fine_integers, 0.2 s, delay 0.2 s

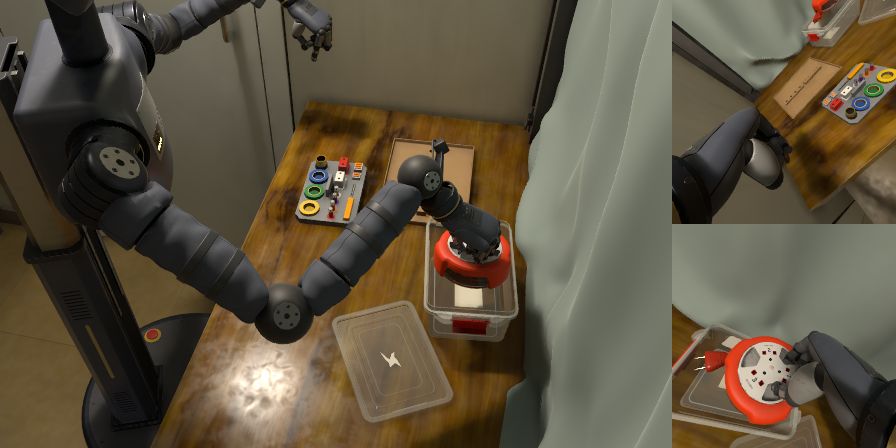R 666 -228 182, 4 10 -99, 91 -41 0, 15, tips 15 26 124, 15 67 125, 6 45 63, -10 43 56, -22 42 51. L 461 420 222, 0 0 -100, -82 57 0, 0, tips 21 -44 80, 17 -47 124, 6 -43 75, -10 -40 66, -22 -38 60. Base. Camera 319 -1022 1123, 8 69 -72, 99 -16 -4
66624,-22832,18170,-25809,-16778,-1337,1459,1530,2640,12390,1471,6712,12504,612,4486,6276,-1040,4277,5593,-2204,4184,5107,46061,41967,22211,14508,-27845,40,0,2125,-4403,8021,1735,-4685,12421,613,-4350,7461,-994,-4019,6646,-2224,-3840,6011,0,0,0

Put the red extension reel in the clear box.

66546,-22955,12558,-25824,-16747,-1362,49,1834,5841,11090,2025,3505,11111,611,4491,6273,-1060,4303,5565,-2166,4187,5121,46003,41937,22256,14510,-27851,46,0,2138,-4465,8029,1705,-4807,12457,611,-4323,7442,-1002,-4015,6680,-2221,-3842,6004,6,0,3
